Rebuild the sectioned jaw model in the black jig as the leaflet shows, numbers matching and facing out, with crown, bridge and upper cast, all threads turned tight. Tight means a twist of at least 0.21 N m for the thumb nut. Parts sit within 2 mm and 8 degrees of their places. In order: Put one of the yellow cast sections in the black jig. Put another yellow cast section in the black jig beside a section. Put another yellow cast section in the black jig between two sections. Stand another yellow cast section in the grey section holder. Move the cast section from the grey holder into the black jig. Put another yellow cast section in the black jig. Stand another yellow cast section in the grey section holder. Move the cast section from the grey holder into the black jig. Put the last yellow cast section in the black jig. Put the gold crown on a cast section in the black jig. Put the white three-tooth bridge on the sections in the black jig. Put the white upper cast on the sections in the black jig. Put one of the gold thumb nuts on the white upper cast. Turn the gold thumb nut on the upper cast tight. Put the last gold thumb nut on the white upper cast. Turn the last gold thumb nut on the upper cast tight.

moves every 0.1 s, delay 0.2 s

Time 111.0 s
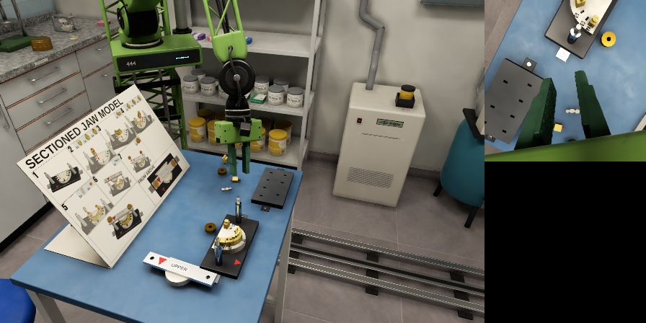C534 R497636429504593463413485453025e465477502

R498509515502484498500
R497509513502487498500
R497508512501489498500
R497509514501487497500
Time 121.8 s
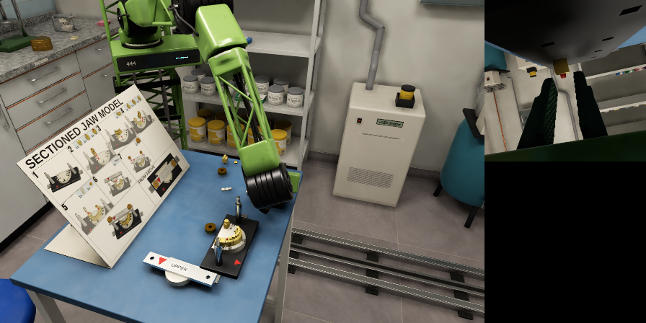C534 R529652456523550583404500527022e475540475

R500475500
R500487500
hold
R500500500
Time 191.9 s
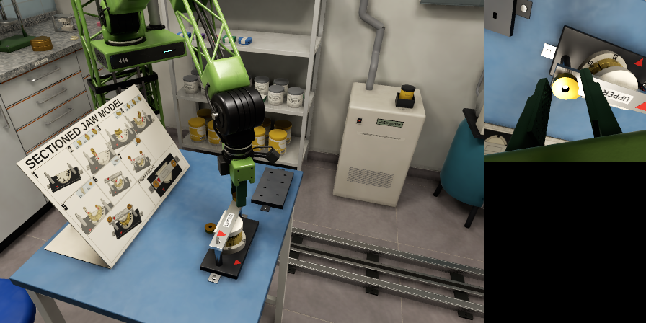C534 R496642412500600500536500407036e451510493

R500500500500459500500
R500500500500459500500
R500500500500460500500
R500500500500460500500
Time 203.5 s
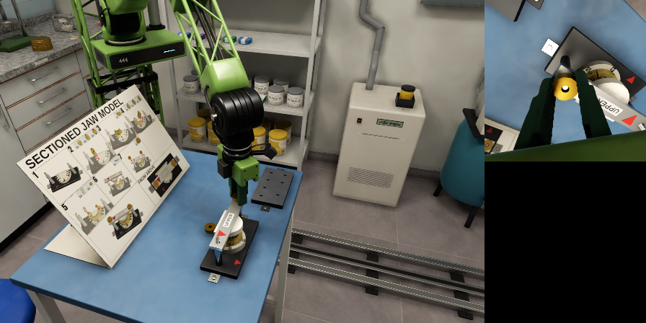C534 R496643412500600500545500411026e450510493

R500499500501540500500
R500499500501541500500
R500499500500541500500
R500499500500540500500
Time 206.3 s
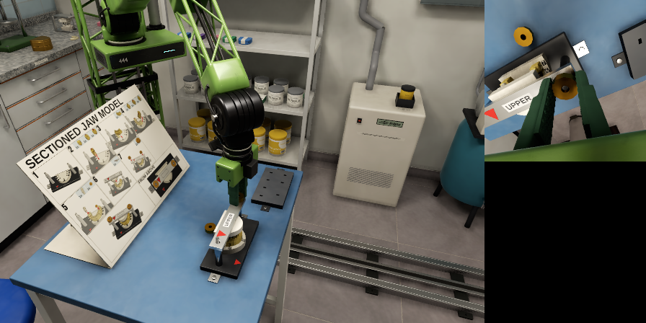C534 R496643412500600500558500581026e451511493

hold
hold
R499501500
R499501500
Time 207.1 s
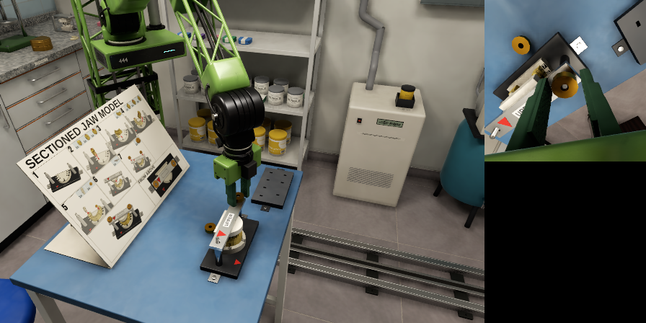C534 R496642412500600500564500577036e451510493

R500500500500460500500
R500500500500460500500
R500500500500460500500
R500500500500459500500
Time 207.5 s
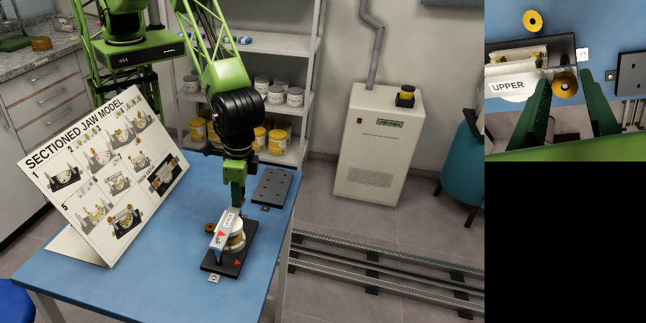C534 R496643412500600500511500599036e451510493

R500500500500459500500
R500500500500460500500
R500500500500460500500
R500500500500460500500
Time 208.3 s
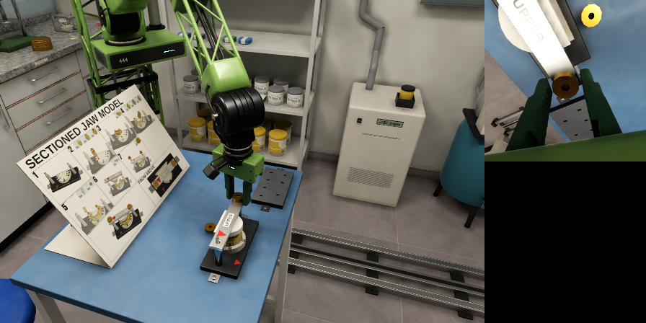C534 R496643412500600500411500545036e451510493

R500500500500460500500
R500500500500460500500
R500500500500460500500
R500500500500460500500
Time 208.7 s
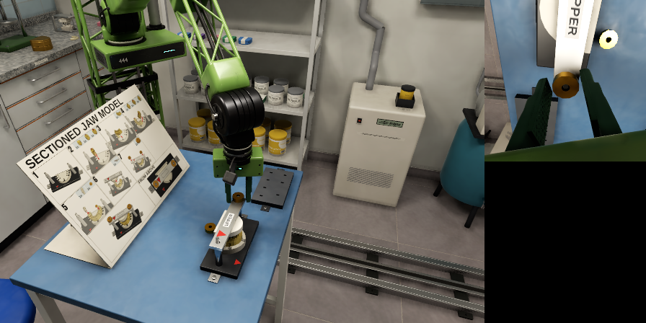C534 R496643412500600500401500486036e451510493

R500500500500459500500
R500500500500459500500
R500500500500460500500
R500500500500460500500
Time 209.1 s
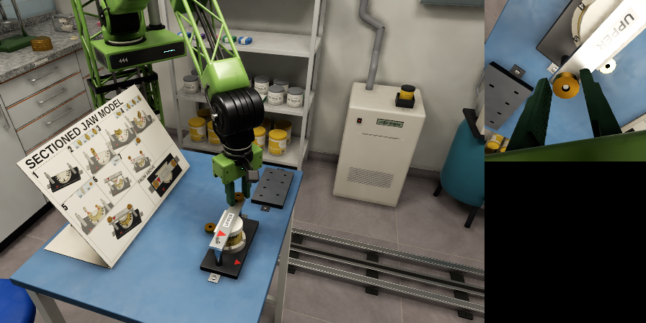C534 R496643412500600500427500432036e451510493

R500500500500460500500
R500500500500460500500
R500500500500460500500
R500500500500459500500
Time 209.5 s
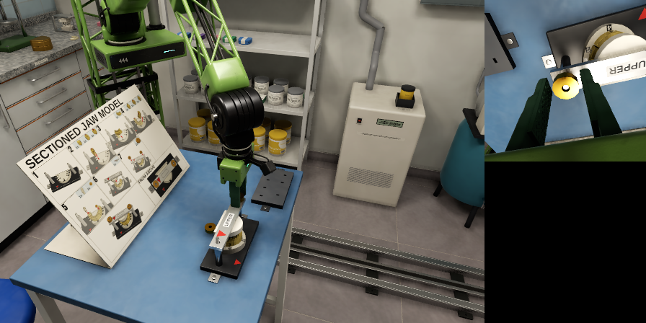C534 R496643412500600500478500403036e451510493

R500500500500459500500
R500500500500460500500
R500500500500460500500
R500500500500460500500
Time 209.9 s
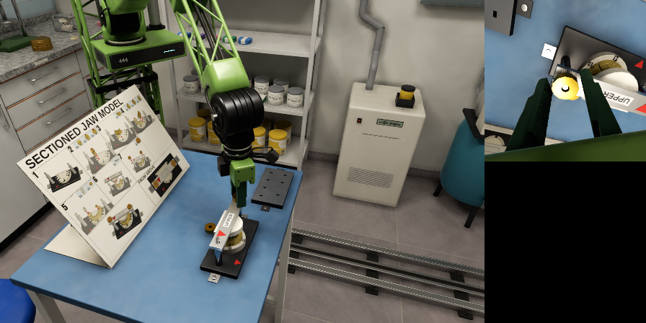C534 R496643412500600500537500407036e451510493

R500500500500460500500
R500500500500460500500
R500500500499459500500
R500500500499459500500
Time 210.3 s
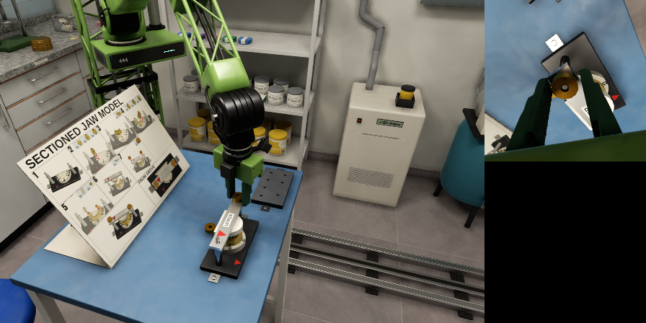C534 R496643412500600501583500444036e451511493

R500500500500465500496
R500500500500480500500
R500501500
hold
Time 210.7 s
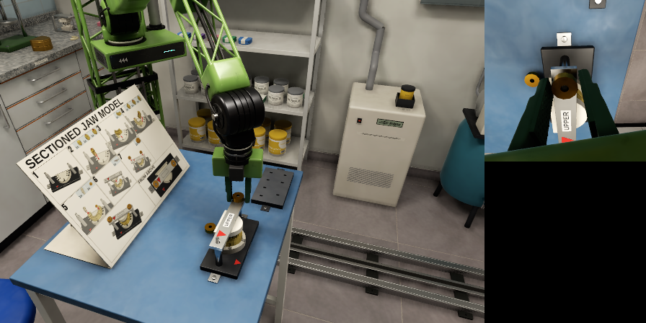C534 R496643412500600500600500495032e451510493

R500500500500500500468
hold
hold
hold
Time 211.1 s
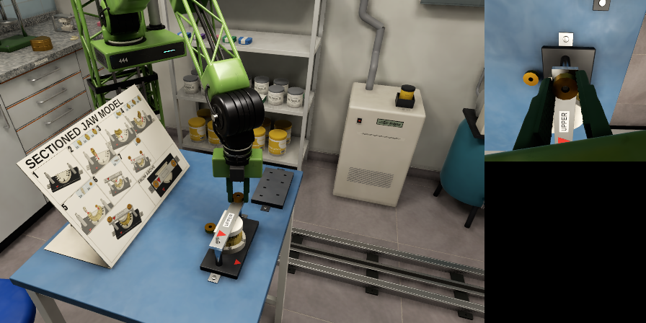C534 R496643412500600500600500497026e451510493

hold
hold
R500499500500517500500
R500499500500534500500
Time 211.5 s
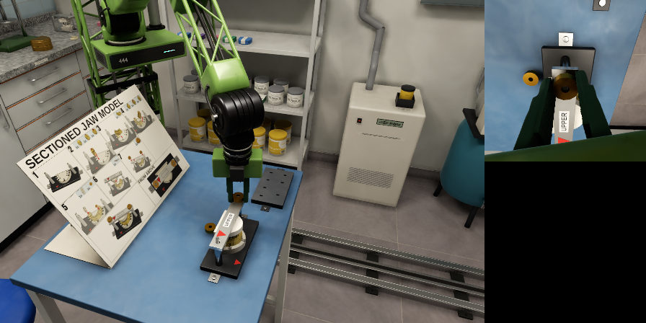C534 R496643412500600500600500497026e451510493

R500499500500540500500
R500499500500540500500
R500499500500540500500
R500499500500541500500
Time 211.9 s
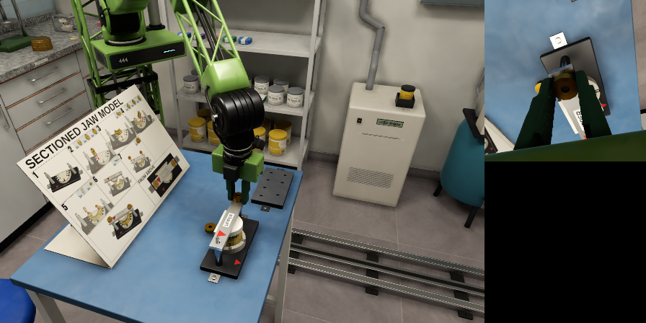C534 R496643412500600500588500453026e451510493

R500499500500541500500
R500499500500540500500
R500499500500540500500
R500499500500541500500
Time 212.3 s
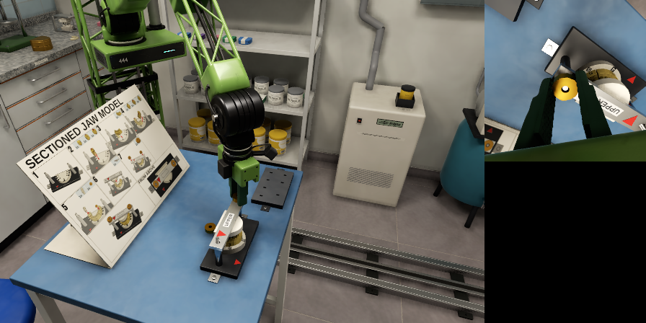C534 R496643412500600500545500411026e451511493

R500499500500541500500
R500499500500540500500
R500499500500540500500
R500499500500540500500
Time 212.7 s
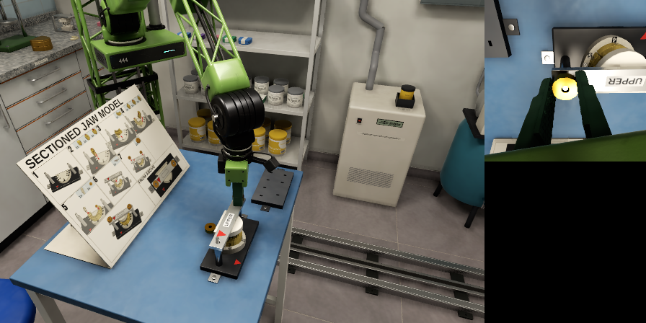C534 R496643412500600500486500401026e451511493

R500499500500541500500
R500499500500541500500
R500499500500540500500
R500499501500540500500
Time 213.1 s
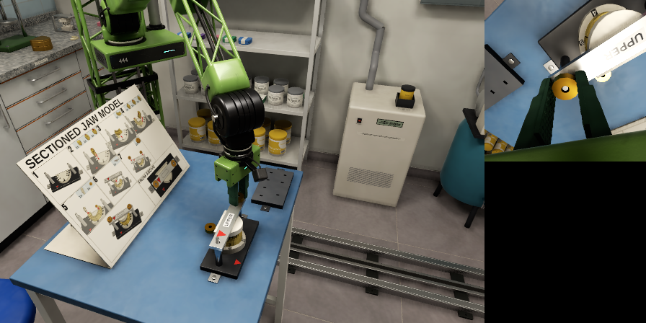C534 R496643412500600500432500426026e451511493

R500499501500541500500
R500499501500541500500
R500499501500540500500
R500499501500540500500
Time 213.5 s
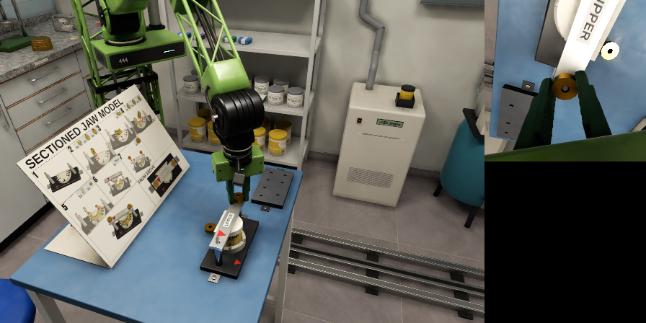C534 R496643412500600500402500478026e451511493

R500499501500540500500
R500499501500540500500
R500499501500541500500
R501499501500541500500
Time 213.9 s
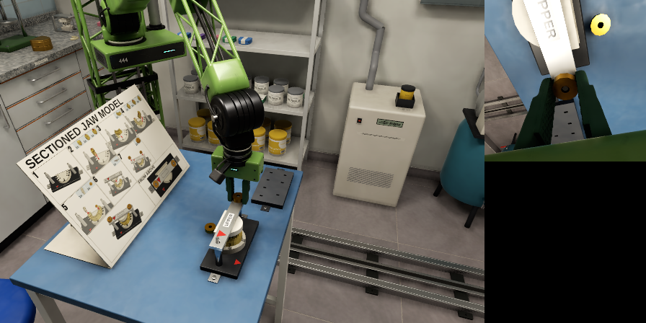C534 R496643412500600500407500537026e451511493

R501499501500540500500
R501499500500540500500
R500499500500540500500
R501498500500541500500
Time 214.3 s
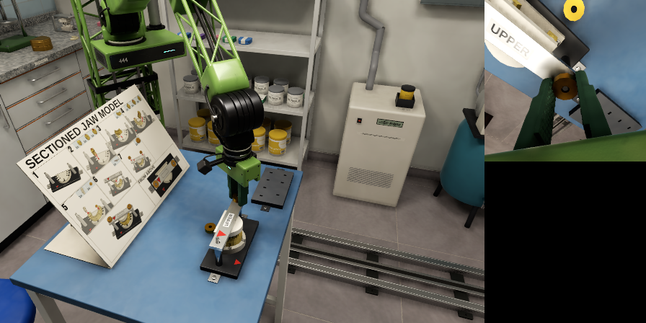C534 R496643412500600500444500583026e451511493

R501498500500541500500
R501498500500540500500
R501498500500540500500
R501498500500540500500
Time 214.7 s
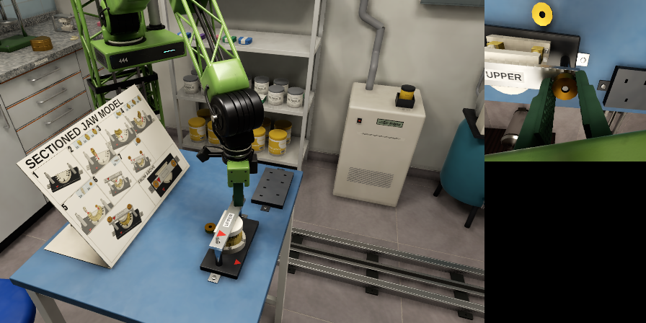C534 R496643412500600500502500600026e451511493

R501498500500540500500
R501498500500541500500
R501498500500530500500
R501498500500514500510
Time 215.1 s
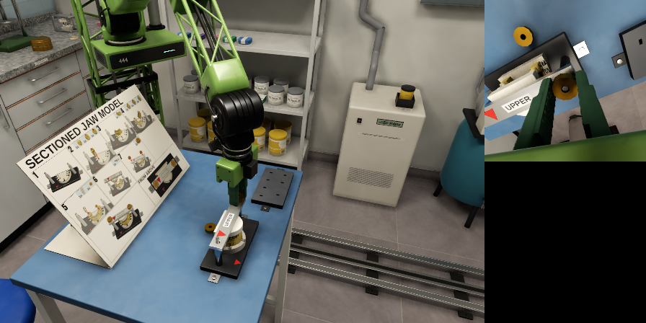C534 R496643412500600500558500582026e451511493

hold
hold
hold
hold
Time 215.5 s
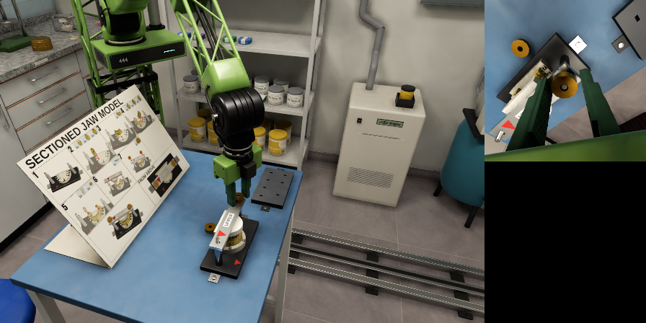C534 R496643412500600500573500568036e451510493

R500500500500489500500
R500500500500473500500
R500500500500463500500
R500500500500460500500
R500500500500459500500
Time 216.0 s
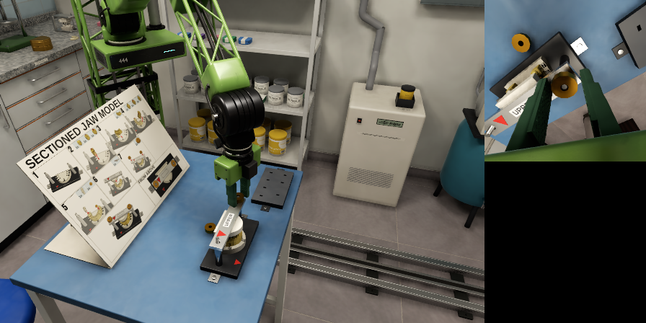C534 R496643412500600500559500581036e451510493

R500500500500459500500
R500500500500460500500
R500500500500460500500
R500500500500460500500
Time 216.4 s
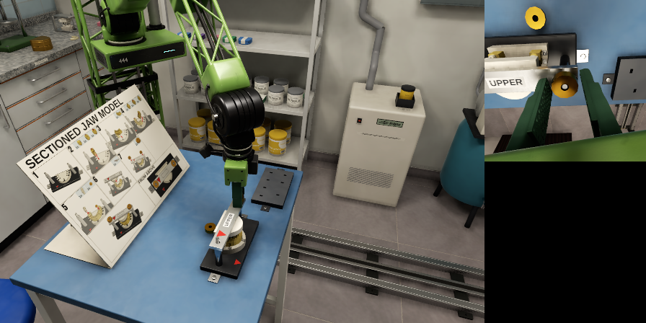C534 R496643412500600500503500600036e451510493

R499500500500460500500
R499500500500460500500
R500500500500459500500
R501500500500459500500
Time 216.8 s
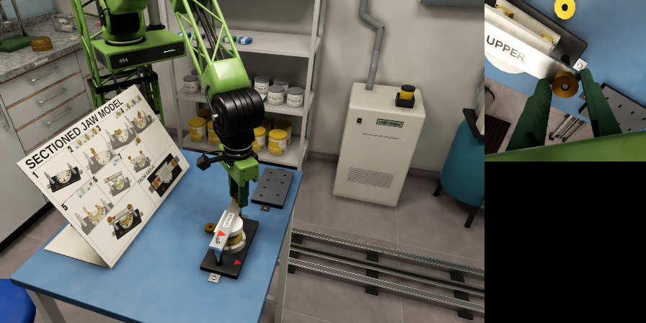C534 R496643412500600500446500584036e451510493

R500500500500460500500
R500500500500460500500
R500500500500460500500
R500500500500460500500
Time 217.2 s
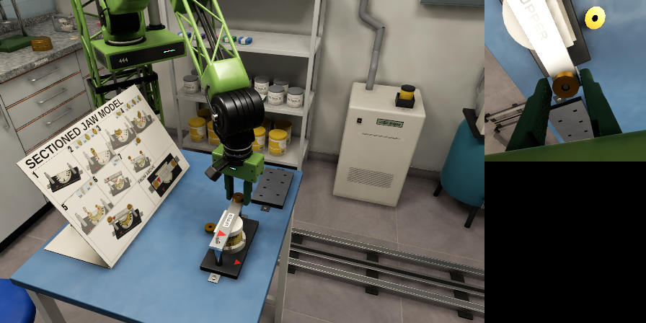C534 R496643412500600500408500538036e451510493

R500500500500460500500
R500500500500459500500
R500500500500459500500
R500500500500460500500
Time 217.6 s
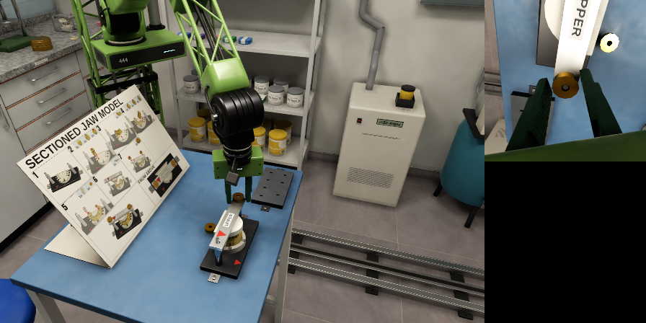C534 R496643412500600500402500479036e451510493

R500500500500460500500
R500500500500460500500
R500500500500460500500
R500500500500459500500
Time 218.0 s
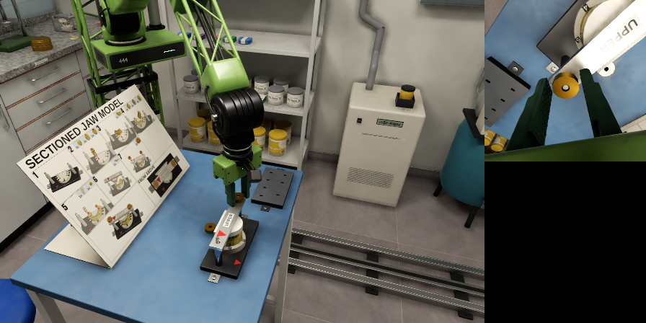C534 R496643412500600500432500427036e451511493

R500500500500459500500
R500500500500460500500
R500500500500460500500
R500500500500460500500
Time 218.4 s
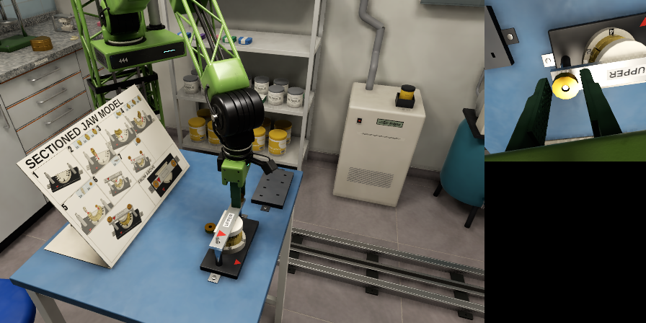C534 R496643412500600500485500401036e451511493

R500500500500460500500
R500500500500460500500
R500500500500459500500
R500500500500459500500
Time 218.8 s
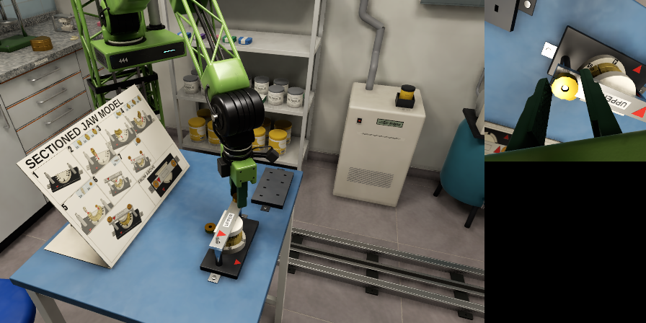C534 R496643412500600500544500410036e451511493

R500500500500460500500
R500500500500460500500
R500500500500460499500
R500500500500465499500
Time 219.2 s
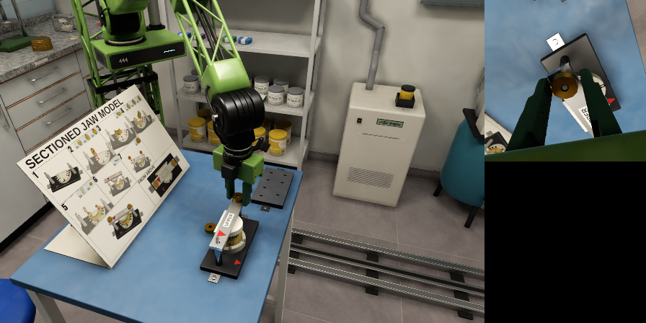C534 R496643412500600500587500451036e451511493

R499500500499480500500
R500500500499493500500
R500500500500499500500
R500500500500500500496
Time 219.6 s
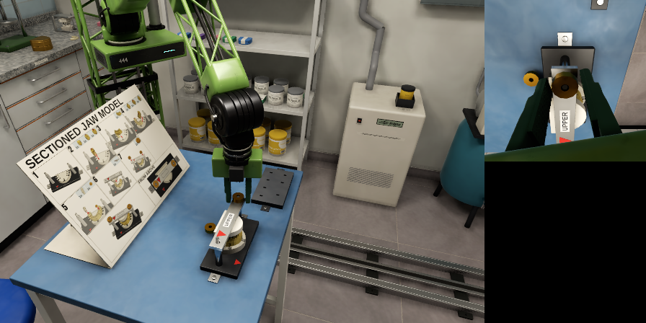C534 R496643412500600500600500496036e451511493

hold
R500500500
hold
R500501500500500500468
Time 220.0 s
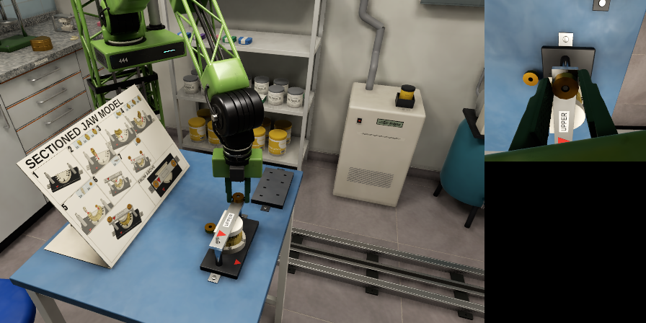C534 R496643413500600500600500498032e451510493

hold
hold
hold
hold
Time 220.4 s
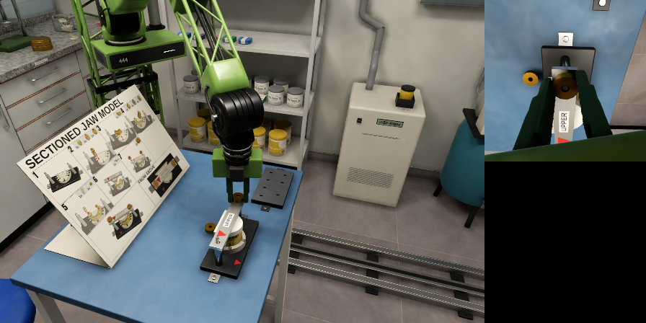C534 R496643412500600500600500497026e451510493

hold
R500500500500518500500
R500500500501535500500
R500500500501541500500
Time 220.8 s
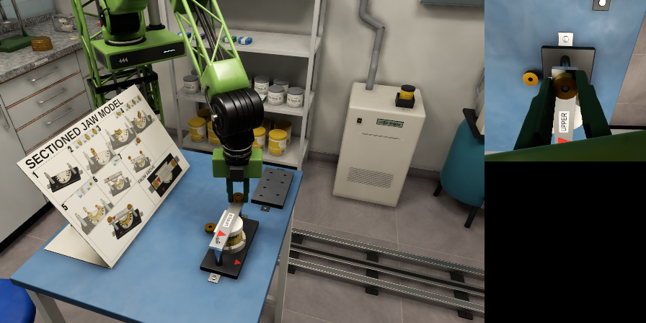C534 R496643412500600500600500497026e451510493

R500500500500541500500
R500500500500542500500
R500500500500542500500
R500500500500542500500
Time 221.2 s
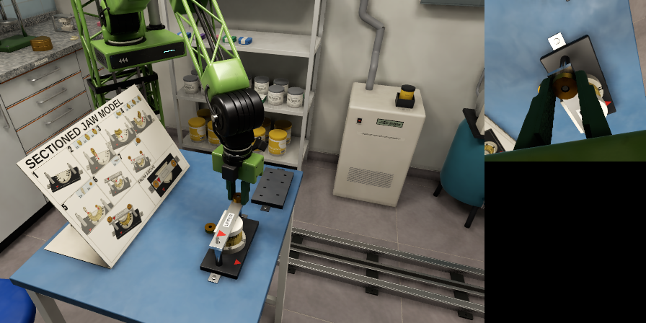C534 R496643412500600500583500445026e451511493

R500500500500542500500
R500500500500541500500
R500500500500541500500
R500500500500542500500
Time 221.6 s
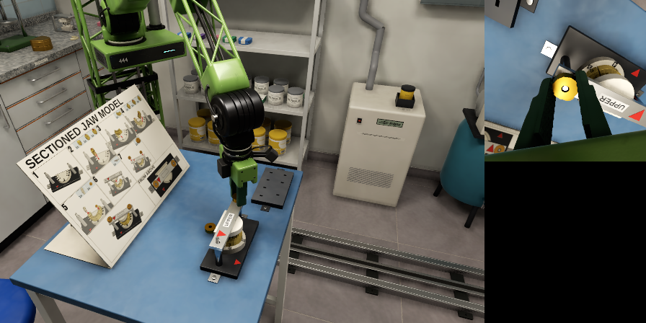C534 R496643412500600500535500406026e451511493

R500500500500542500500
R500499500500542500500
R500499500500541500500
R500499500500541500500
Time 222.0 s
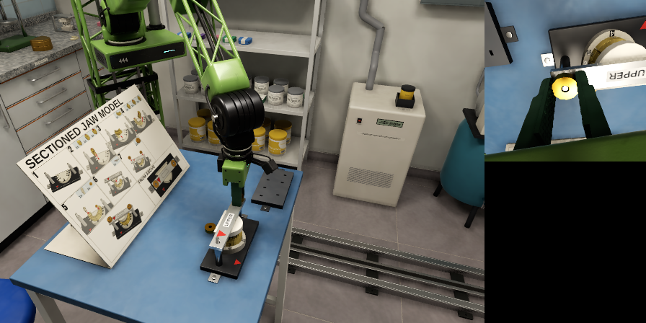C534 R496643412500600500474500403026e451511493

R500499500500542500500
R500499500500542500500
R500499500500542499500
R500499500500542499500
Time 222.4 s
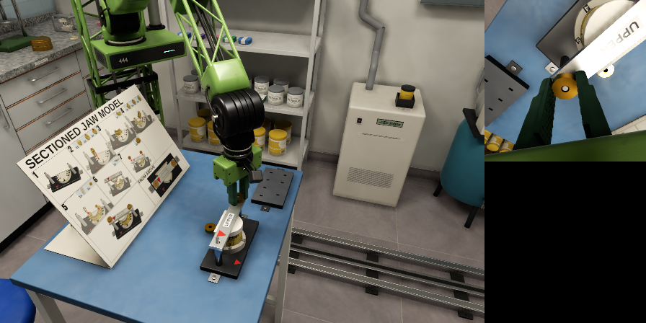C534 R496643412500600500423500437026e451511493

R500499500500541500500
R501499501500541500500
R501499501500542499500
R500499500500542499500
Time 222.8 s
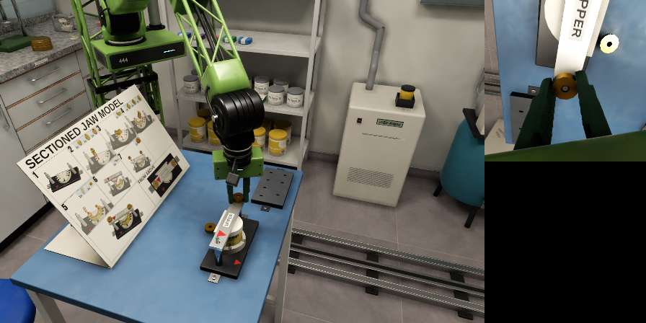C534 R496643412500600500400500493026e451511493

R500499500500542500500
R500499500500540500500
R501499500500527500500
hold
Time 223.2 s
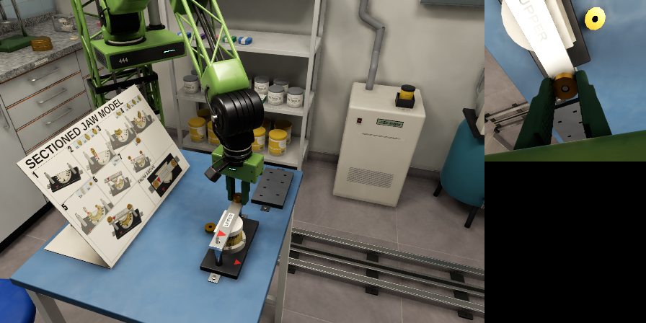C534 R496643412500600500414500551026e451511493

hold
hold
R500500500500502500511
hold
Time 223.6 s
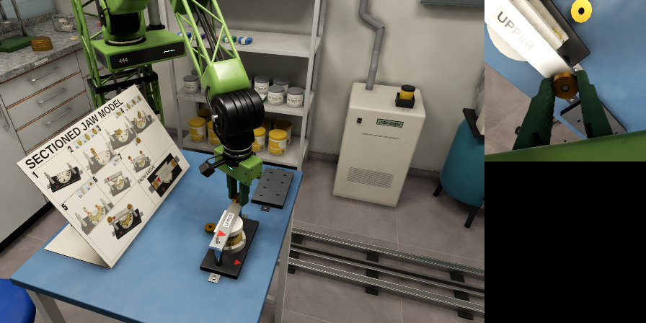C534 R496643412500600500427500569027e451511493

hold
hold
R500500500
hold
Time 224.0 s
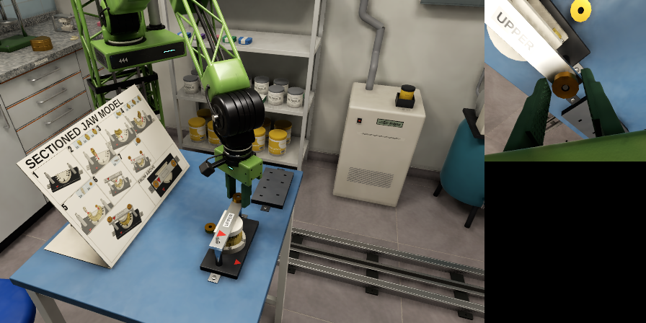C534 R496643412500600500429500570038e451511493

hold
R500490500
R500479500
R498473500500497500500
R497475499500492500500
R496477498500487500500
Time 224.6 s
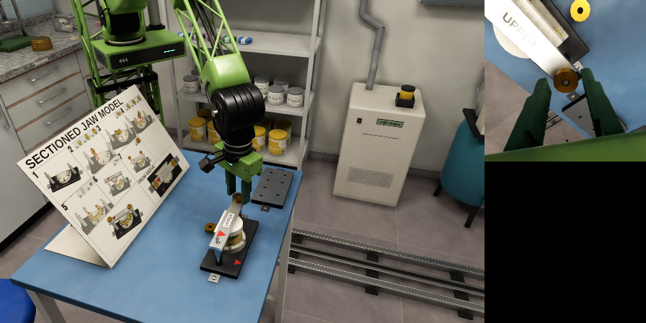C534 R496639412500600500429500570038e450508494

R495476498500483500500
R494475498500481500500
R494476498500481500500
R495475498500481500500
